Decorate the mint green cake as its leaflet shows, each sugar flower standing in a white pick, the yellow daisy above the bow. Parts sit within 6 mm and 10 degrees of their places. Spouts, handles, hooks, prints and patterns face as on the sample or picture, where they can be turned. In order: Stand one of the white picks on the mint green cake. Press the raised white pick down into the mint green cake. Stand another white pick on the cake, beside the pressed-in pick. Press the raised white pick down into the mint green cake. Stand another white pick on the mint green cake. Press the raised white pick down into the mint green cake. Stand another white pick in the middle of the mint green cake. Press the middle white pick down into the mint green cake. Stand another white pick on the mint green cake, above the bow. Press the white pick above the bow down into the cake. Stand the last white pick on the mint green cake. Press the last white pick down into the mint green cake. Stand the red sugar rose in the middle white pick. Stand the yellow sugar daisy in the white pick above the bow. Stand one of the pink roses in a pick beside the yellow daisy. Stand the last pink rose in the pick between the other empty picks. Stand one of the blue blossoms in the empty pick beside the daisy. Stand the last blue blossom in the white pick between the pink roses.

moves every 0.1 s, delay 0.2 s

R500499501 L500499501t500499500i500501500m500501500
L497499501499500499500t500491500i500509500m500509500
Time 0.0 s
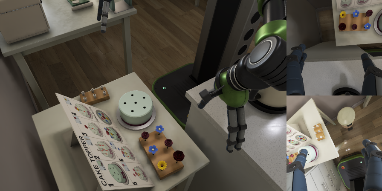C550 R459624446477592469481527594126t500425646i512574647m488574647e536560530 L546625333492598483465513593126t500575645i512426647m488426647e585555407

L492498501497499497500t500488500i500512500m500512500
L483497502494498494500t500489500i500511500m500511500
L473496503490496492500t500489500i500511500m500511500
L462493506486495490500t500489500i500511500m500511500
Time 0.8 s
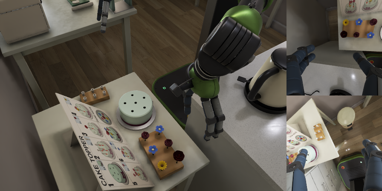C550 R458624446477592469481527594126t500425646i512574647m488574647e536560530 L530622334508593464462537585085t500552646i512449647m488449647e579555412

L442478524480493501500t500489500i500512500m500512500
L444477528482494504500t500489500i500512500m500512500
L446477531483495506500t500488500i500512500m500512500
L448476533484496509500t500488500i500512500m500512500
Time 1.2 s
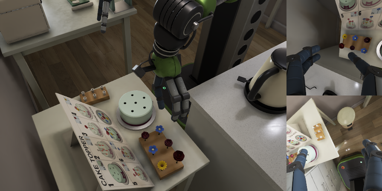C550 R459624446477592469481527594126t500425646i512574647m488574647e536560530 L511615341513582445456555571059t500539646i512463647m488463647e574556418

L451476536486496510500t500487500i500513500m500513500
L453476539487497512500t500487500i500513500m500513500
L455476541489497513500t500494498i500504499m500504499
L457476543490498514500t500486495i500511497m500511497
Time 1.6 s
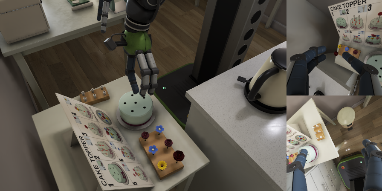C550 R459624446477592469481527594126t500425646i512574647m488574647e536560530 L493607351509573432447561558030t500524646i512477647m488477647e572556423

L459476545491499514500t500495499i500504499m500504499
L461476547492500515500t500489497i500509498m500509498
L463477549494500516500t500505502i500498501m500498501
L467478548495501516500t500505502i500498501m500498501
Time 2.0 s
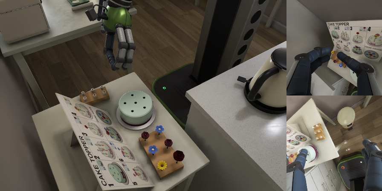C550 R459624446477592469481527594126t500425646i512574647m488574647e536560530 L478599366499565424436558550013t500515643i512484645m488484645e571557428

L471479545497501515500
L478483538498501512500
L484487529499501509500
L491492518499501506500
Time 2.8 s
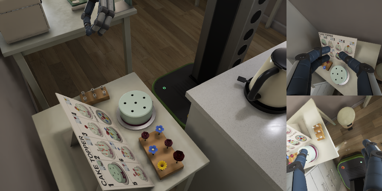C550 R459624446477592469481527594126t500425646i512574647m488574647e536560530 L465590385485559421425546548019t500519645i512483646m488483646e572557433

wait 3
L502499500
hold
hold
L502499501
hold
hold
L501499500
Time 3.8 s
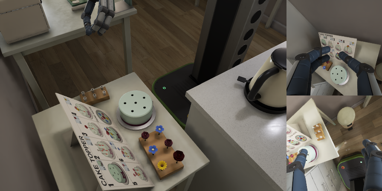C550 R459624446477592469481527594126t500425646i512574647m488574647e536560530 L465590385485559421425546548019t500519645i512483646m488483646e572557433

B499499500
B495490499
B489476497
B483464495
B481459495
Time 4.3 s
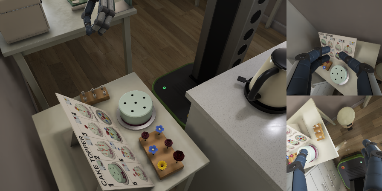C550 R458624448477592469481526595126t500425646i512574647m488574647e536560536 L465590387484559421425545549019t500519645i512483646m488483646e571557438

B482462495
B487472497
hold
hold
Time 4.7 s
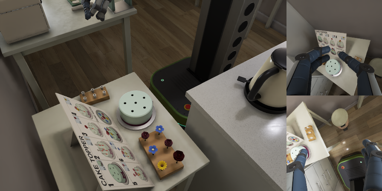C550 R455624471477592468482528594126t500425646i512574647m488574647e534560553 L460589410483558421426546549020t500519645i512483646m488483646e568557456

hold
hold
hold
hold
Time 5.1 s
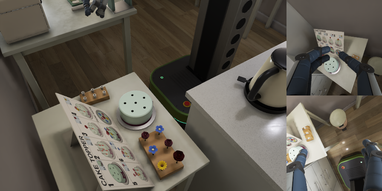C550 R455624469476592470482527595126t500425646i512574647m488574647e533560553 L461591407483559421426545550020t500519645i512483646m488483646e568557455

hold
hold
hold
hold
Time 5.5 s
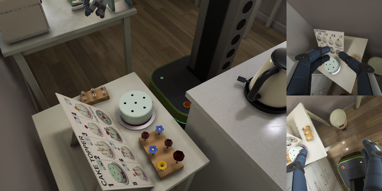C550 R455624471477592469482527595126t500425646i512574647m488574647e534560553 L460590410483559421426546550020t500519645i512483646m488483646e568557456

hold
hold
R501499502
hold
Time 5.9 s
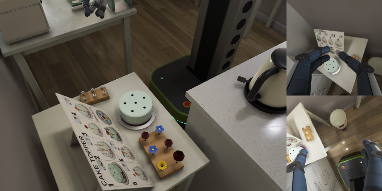C550 R455624470477592469482527595126t500425646i512574647m488574647e534560553 L460590409483559421426545550020t500519645i512483646m488483646e568557455

R501502500 L501502500
R501507499e499508499 L501507499e499507500
R501514499e499515499 L501514499e499515500
R501520500e500523500 L501521500e499522500
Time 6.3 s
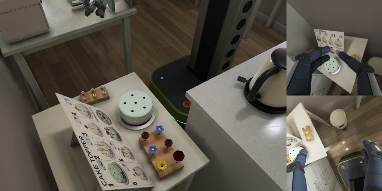C550 R455625471477592469482527595126t500425646i512574647m488574647e534560553 L460590409483559421426546550020t500519645i512483646m488483646e568558455

R501526501e499526499 L501526501e499525500
R501531501e498527499 L501531501e500527500
R501532501e498527499 L501532501e500527500
R500530500e498527499 L501530500e499527500
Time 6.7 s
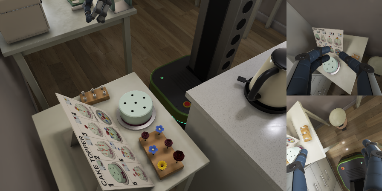C550 R455632470477592469482527595126t500425646i512574647m488574647e534568553 L460598409483559421426546550020t500519645i512483646m488483646e568565455

R501528500e499527499 L501527500e499527500
R501525500e499527500 L501525500e499527500
R501525500e500527500 L501525500e499527500
R501526500e499527500 L501526500e499527500
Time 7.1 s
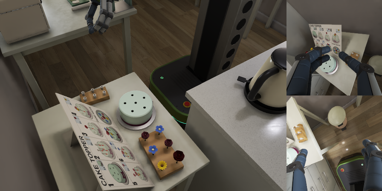C550 R455642470477592469482527595126t500425646i512574647m488574647e533577553 L460608409483559421426546550020t500519645i512483646m488483646e568574456

R501526500e499527500 L501526500e499527500
R501526500e499527499 L501526500e499527500
R501527500e499527499 L501526501e499527500
R501527500e499527499 L501526501e499527500
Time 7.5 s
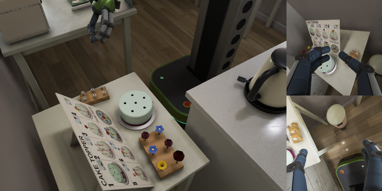C550 R455651470477592469482527595126t500425646i512574647m488574647e533586553 L460617409483559421426546550020t500519645i512483646m488483646e568583455

R501527501e499527500 L501526501e499527500
R500525501e500527500 L501526500e499527500
R500525501e500527500 L501526500e499527500
R501525500e499527500 L501525500e499527500
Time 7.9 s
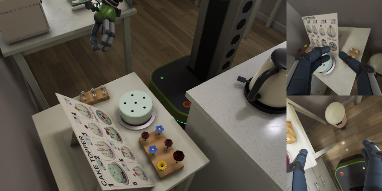C550 R455660470477592469482527595126t500425646i512574647m488574647e533595553 L460626409483559421426546550020t500519645i512483646m488483646e568592456

R501526500e499527500 L501526500e499527500
R501526500e499527500 L501526500e499527500
R501524500e500527500 L501524500e499527500
R501519500e500526500 L500519500e498526500
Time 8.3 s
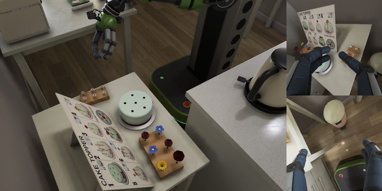C550 R455669470477592469482527595126t500425646i512574647m488574647e533604553 L460635409483559421426546550020t500519645i512483646m488483646e568601455

R501513500e500519500 L500512500e498519500
hold
hold
hold
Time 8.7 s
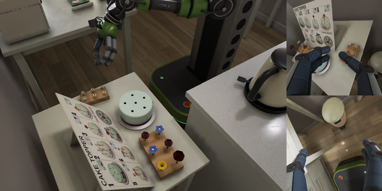C550 R455675470477592469482527595126t500425646i512574647m488574647e534611553 L460641409483559421426546550020t500519645i512483646m488483646e568608455

L499506500
L496514499
L493527498
L491537498
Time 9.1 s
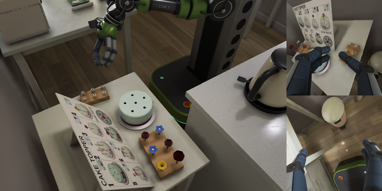C550 R455676470477592469482527595126t500425646i512574647m488574647e534611553 L460642409483559421426546550020t500519645i512483646m488483646e567608455

L491542498
L492541498500500501500
L495533499
L497524499
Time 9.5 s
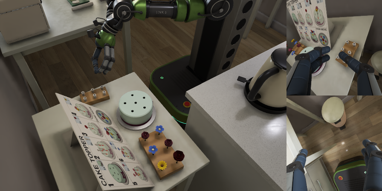C550 R455676470477592469482527595126t500425646i512574647m488574647e534611553 L456654408484559421426546549020t500519645i512483646m488483646e564607455

L499514500
hold
hold
hold
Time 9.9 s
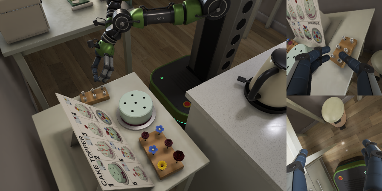C550 R455676470477592469482527595126t500425646i512574647m488574647e534611553 L455662408483559421426545549020t500519645i512483646m488483646e562607455

hold
L501506501
L501513502
L501519502
L501520502
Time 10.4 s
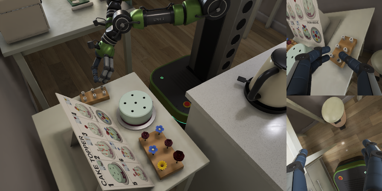C550 R455676470477592469482527595126t500425646i512574647m488574647e534611553 L455663408483559421426545549020t500519645i512483646m488483646e562607455

L502519501
L502515501
L502510500
hold
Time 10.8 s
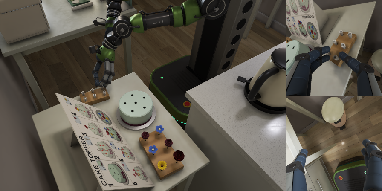C550 R455676470477592469482527595126t500425646i512574647m488574647e534611553 L455670408483559421426545549020t500519645i512483646m488483646e561606455

hold
hold
Lt500496500i500503500m500503500
Li500504500m500504500
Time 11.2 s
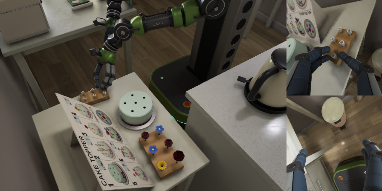C550 R455676470477592469482527595126t500425646i512574647m488574647e534611553 L455671408483559421426545549019t500519645i512483646m488483646e560606454

Lt500496500
Lt500496500i500504500m500504500
Lt500496500i500504500m500504500
Lt500496500i500504500m500504500
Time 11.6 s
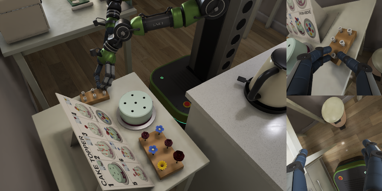C550 R455676470477592469482527595126t500425646i512574647m488574647e534611553 L456672408483559421426545549011t500514645i512486646m488486646e560606454

Lt500498499i500502499m500502499
Lt500495498i500503499m500504499
Lt500492496i500505498m500507497
hold
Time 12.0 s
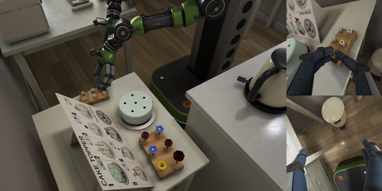C550 R455676470477592469482527595126t500425646i512574647m488574647e534611553 L456671408483559421426545549005t500512645i512490646m488488646e560606454

L500498500i500504498m500508497
L501494500
L501488500
L501480500i500501500
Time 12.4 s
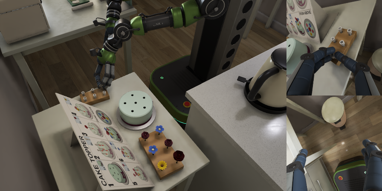C550 R455676470477592469482527595126t500425646i512574647m488574647e534611553 L455671408483559421426545549001t500509644i512494644m488488646e560606454

L502473499t500495499
L509467492500502500500
L517464482500503500500
L527463471500505500500t500494498i500501500m500509497
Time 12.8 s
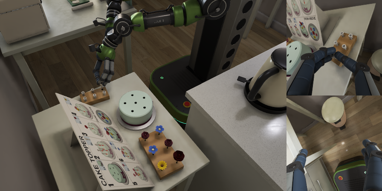C550 R455676470477592469482527595126t500425646i512574647m488574647e534611553 L456663408483559421426545550000t500509644i512495644m488488646e563607455

L533464463500506500500
L539468458500506500500
L541473456499506500500
L543483454499506500500
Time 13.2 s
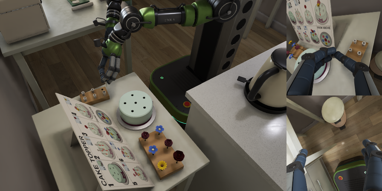C550 R455676470477592469482527595126t500425646i512574647m488574647e534611553 L466652397478559423429545555000t500509644i512496644m488488647e574610454

L543492453499506500500t500496498m500510496
L542501455500506500500i500499501
L538507458500505500500t500496499
L530510468499504500500m500509497
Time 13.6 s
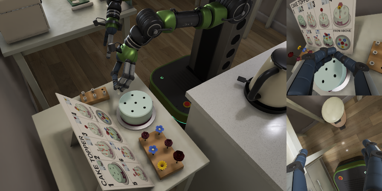C550 R455676470477592469482527595126t500425646i512574647m488574647e534611553 L480648382472559424434545560000t500509644i512496644m488489646e583611454

L521511478499503500500
L512508488m500508497
Lm500506498
Lt500498499i500498501m500504498
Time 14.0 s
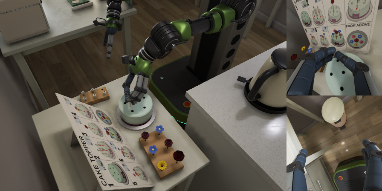C550 R455676470477592469482527595126t500425646i512574647m488574647e534611553 L488651373469559426436545562001t500510645i512495645m488489646e586611455

Lt500499500i500497501m500504499
hold
L501499501
L501502502
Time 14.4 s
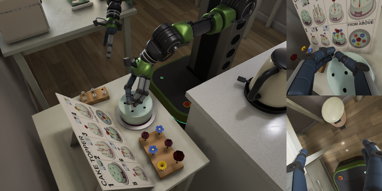C550 R455676470477592469482527595126t500425646i512574647m488574647e534611553 L488652372469559425436545562003t500511646i512493645m488489647e586611455

L501508503499500499500
L500511503m500503499
L500511503t500498499i500499500
L500507502m500502499
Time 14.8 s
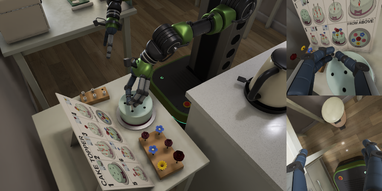C550 R455676470477592469482527595126t500425646i512574647m488574647e534611553 L488654373469559425436546562003t500511646i512492646m488489647e586611455

L501504501
L501503501
L501502500500500499500t500497499i500501500m500505498
hold
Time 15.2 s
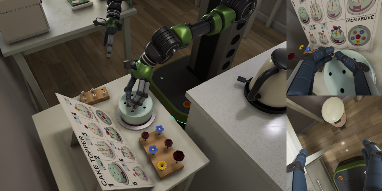C550 R455676470477592469482527595126t500425646i512574647m488574647e534611553 L488656373469558425436546562004t500511645i512491646m488488647e586611455

Lt500498499
hold
hold
Lt500499500m500503499
L501498501t500500501m500500501
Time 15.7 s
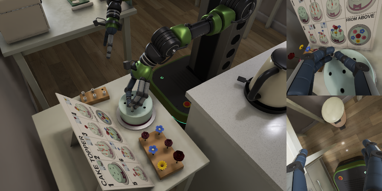C550 R455676470477592469482527595126t500425646i512574647m488574647e534611553 L488656373470559425437547562002t500510645i512492646m488488647e586611455

L501493501t500502500i500498500m500498500
L501487500t500503500i500496500m500497500
L502481498t500504499i500495500m500496499
L505478496t500507500i500493501m500494500
L510483491i500493501m500496500
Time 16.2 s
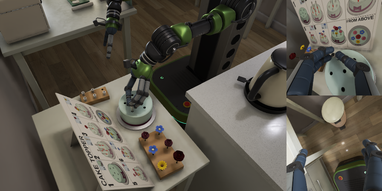C550 R455676470477592469482527595126t500425646i512574647m488574647e534611553 L489653373470559425437547562008t500513645i512489646m488486647e586611455

L513491488
L511500490t500502500
L507506494i500498500
L503509499
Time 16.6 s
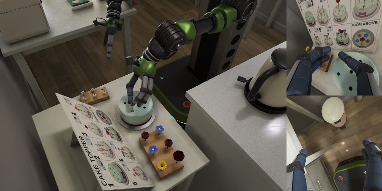C550 R455676470477592469482527595126t500425646i512574647m488574647e534611553 L492649370470559425437547562019t500519646i512483647m488482647e587611455

L501511501
L501511501
L501512502
L501509501t500503501
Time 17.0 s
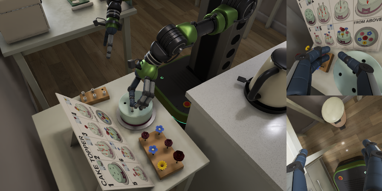C550 R455676470477592469482527595126t500425646i512574647m488574647e534611553 L492652369470558425437547562017t500517645i512482646m488482647e587611455

Lt500504501
hold
Lt500505502
Lt500505502
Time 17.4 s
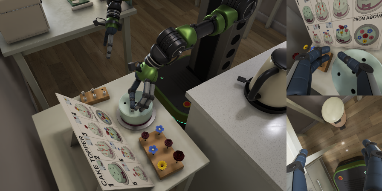C550 R455676470477592469482527595126t500425646i512574647m488574647e534611553 L492654369470558425437547562018t500517645i512482646m488482647e587611455

Lt500505502
hold
Lt500504501
hold
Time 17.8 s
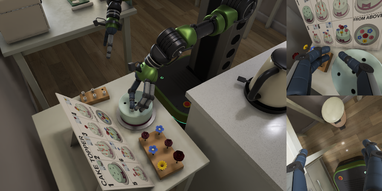C550 R455676470476592469482527595126t500425646i512574647m488574647e534611553 L492654369470558425437547562020t500519646i512482646m488482647e587611455

L501503501
L501507501
L501511501
L501514501
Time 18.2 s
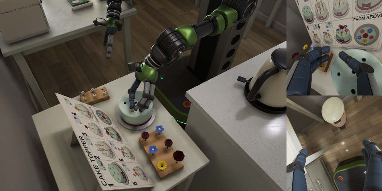C550 R455676470477592469482527595126t500425646i512574647m488574647e534611553 L492655369470558425437547562020t500520646i512482646m488482647e587611455

L501512501t500503500
L501509501
hold
R500499500 L502506501
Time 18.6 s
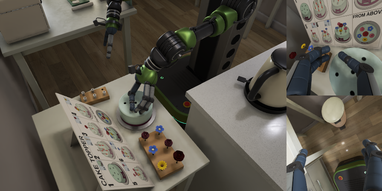C550 R455676471476592469482527595126t500425646i512574647m488574647e534611553 L492657369469558425436547562018t500517645i512482646m488482647e587611455

Lt500507502
hold
Lt500508503
L503501501t500509503
L503497501
L502492501t500509503
L500488502t500508503
